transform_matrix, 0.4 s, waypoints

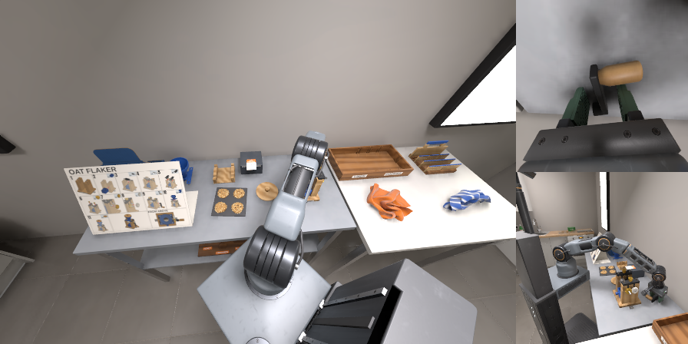R 306 -566 19, 16 -4 -99, 30 95 1, 46. Base. Head -44 49. Camera -4 112 742, 47 -46 -76, -70 -72 0
matrix: -0.940 0.299 0.165 0.306 0.297 0.954 -0.040 -0.566 -0.169 0.011 -0.986 0.019; gripper: 0.046
base: 0.000 0.000 0.000
head: -0.774 0.859

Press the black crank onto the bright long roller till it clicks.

matrix: -0.940 0.300 0.165 0.306 0.297 0.954 -0.040 -0.566 -0.169 0.011 -0.986 0.019; gripper: 0.006
